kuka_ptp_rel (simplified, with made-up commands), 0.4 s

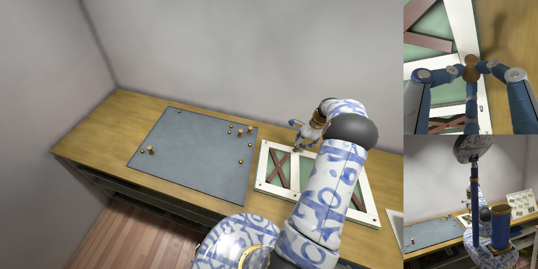R joints 11 56 -3 66 4 58 27, 641 -126 82, 1 1 -100, 75 -66 0, 21, tips 0 -18 145, 18 7 145, -14 10 145. Torso joints 574. Base. Camera 12 176 773, 60 21 -78, 33 -94 0

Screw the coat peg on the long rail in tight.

PTP_REL {A1 0.73, A2 0.02, A3 1.30, A4 0.26, A5 -1.15, A6 -0.12, A7 -5.02}
GRIP(5.8)
SET_index({index_x -1.0, index_y 0.6, index_z 0.1})
SET_middle({middle_x -1.5, middle_y -1.6, middle_z 1.0})
